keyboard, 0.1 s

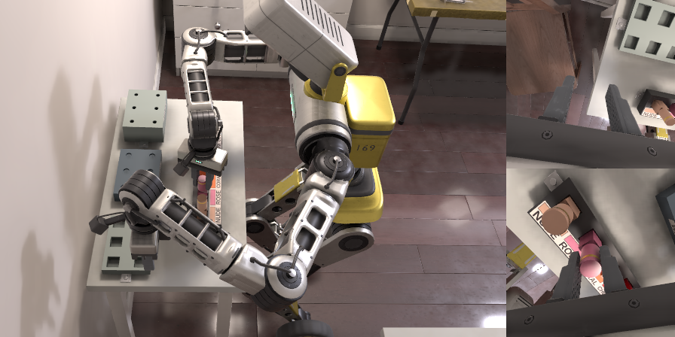R -47 1057 836, 0 100 0, -94 0 33, 23. L -136 947 557, 0 100 0, -3 0 100, 40. Base. Camera 1153, 6 76 64, 100 -8 0

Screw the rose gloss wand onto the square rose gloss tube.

R> e12 x5
